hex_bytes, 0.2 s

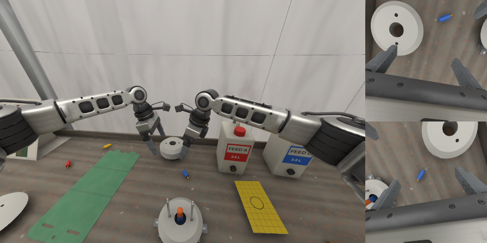R 16 321 381, -29 95 9, 33 1 95, 110. L -98 321 406, 31 95 -3, -9 0 -100, 110. Base. Camera 458, 0 48 88, 100 0 0

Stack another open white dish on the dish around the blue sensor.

8BA9E18AA8168027BD00076E60F83B80F7F97BF000800800800
